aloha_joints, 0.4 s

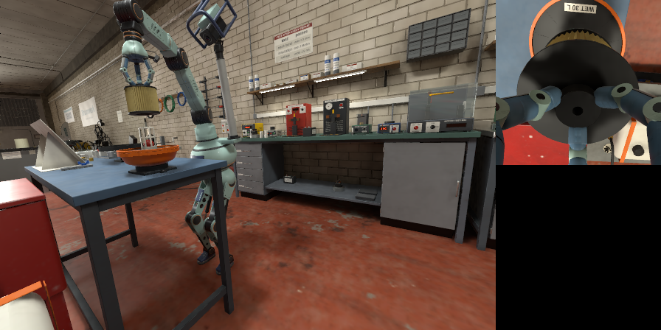R joints -31 28 52 -4 93 -35, 496 278 1206, 0 1 -100, 43 90 1, 33, tips 0 -25 145, 21 12 145, -21 12 145. Torso joints 272. Base. Camera 892 1106 1008, -77 -61 -18, -61 79 -7
[-0.533, 0.491, 0.907, -0.069, 1.617, -0.604, 0.23, 0.000, -0.025, 0.145, 0.021, 0.012, 0.145, -0.021, 0.012, 0.145, 0.272, 0.000, 0.000, 0.000]

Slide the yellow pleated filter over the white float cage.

[-0.529, 0.475, 1.034, -0.073, 1.500, -0.600, 0.13, 0.000, -0.013, 0.140, 0.005, 0.003, 0.137, -0.005, 0.002, 0.137, 0.272, 0.000, 0.000, 0.000]
